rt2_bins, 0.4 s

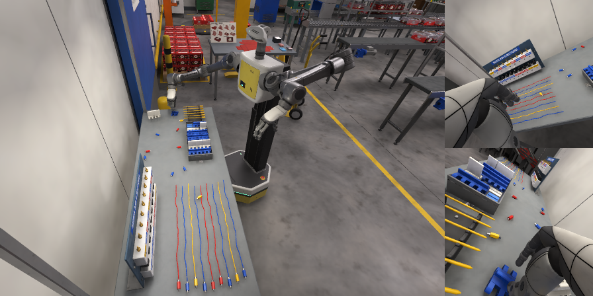R 561 -380 69, 0 0 -100, 58 82 0, 16, tips 15 28 134, 17 74 136, 7 47 80, -11 43 71. L 405 539 403, 0 0 -100, -100 0 0, 104, tips 9 10 133, 25 -112 135, 6 -113 135, -11 -113 131. Base. Camera 1055 1142 1066, -41 -61 -68, -86 51 5

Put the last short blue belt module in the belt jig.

0 128 128 122 128 128 128 215 128 128 128 128 128 128 128 128 128 128 128 128 128 128 128 128 128 128 0 128 128 128 128 128 128 128 128 128 128 128 128 128 128 128
